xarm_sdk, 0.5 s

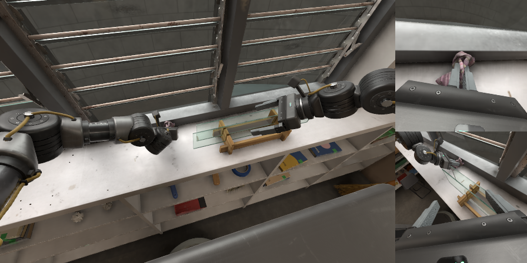R 437 -317 209, 45 65 -62, 82 -57 0, 110. L 631 -19 26, 75 -19 -64, -25 -97 0, 9. Base. Camera 124 -20 614, 61 -17 -78, -27 -96 0
right.set_servo_cartesian([436.8, -316.8, 208.8, 179.7, -51.9, 55.5])
right.set_gripper_position(847)
left.set_servo_cartesian([630.9, -18.8, 26.0, -179.7, -50.4, -15.0])
left.set_gripper_position(66)
base.move(0.0, 0.0, 0.0)

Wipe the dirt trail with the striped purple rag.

right.set_servo_cartesian([436.7, -317.3, 208.8, 179.7, -52.0, 55.5])
right.set_gripper_position(850)
left.set_servo_cartesian([628.6, -19.0, 21.5, -179.7, -50.1, -15.6])
left.set_gripper_position(41)
